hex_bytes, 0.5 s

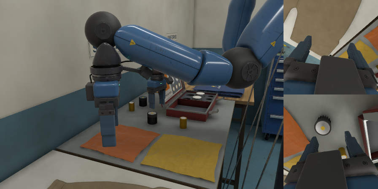R 67 355 1040, 0 100 1, 67 -1 75, 70. L -78 224 474, 0 100 0, -6 0 100, 94. Base. Camera 457, -1 28 96, 100 3 0

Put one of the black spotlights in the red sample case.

8C372E8908047F686442A800800800800800800000800800800
